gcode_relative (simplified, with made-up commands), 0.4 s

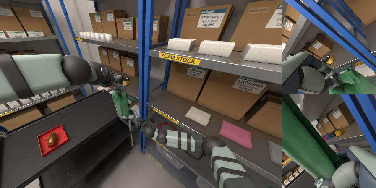R 568 86 993, 21 98 -6, 98 -21 1, 30, tips 13 18 105, 18 60 106, 3 61 105, -11 61 102. L 548 83 1193, 24 -5 -97, -95 20 -25, 0, tips 13 -30 105, 19 -42 105, 2 -38 106, -10 -38 102. Head -3 36. Camera 142 -5 1455, 81 -4 -58, -5 -100 0

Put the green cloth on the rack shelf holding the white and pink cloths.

T1 G91 G1 X0.0 Y0.0 Z0.0 A0.0 B0.0 C0.0 S17.8
T1 M100 (thumb) 0.1 5.0 -0.4
T1 M100 (index) 0.0 -5.4 -0.2
T1 M100 (middle) 0.0 -4.3 0.0
T1 M100 (ring) 0.0 -7.3 0.0
